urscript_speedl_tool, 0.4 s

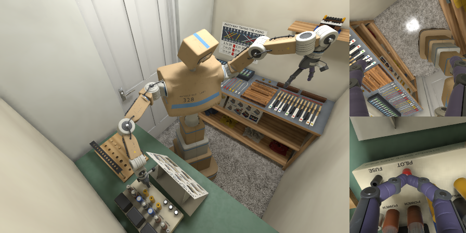R -269 1137 419, 2 100 0, 56 -1 -83, 0, tips 0 -7 146, 0 4 144. L 603 580 719, 0 100 0, -95 0 -31, 126, tips 0 75 146, 0 -74 147. Base. Camera 1227, -5 74 67, 100 7 0

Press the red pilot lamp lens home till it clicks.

speedl(in_tool([-0.001, 0.001, -0.023, 0.00, 0.00, 0.00]), a=5) # right
rq_move(254) # right
set_thumb([0.000, -0.036, 0.014]) # right
set_index([0.000, 0.046, 0.018]) # right
speedl(in_tool([0.004, 0.002, 0.001, 0.00, 0.00, 0.00]), a=5) # left
rq_move(0) # left
set_thumb([0.000, 0.000, 0.000]) # left
set_index([0.000, 0.000, 0.000]) # left
set_base([0.000, 0.000, 0.000])
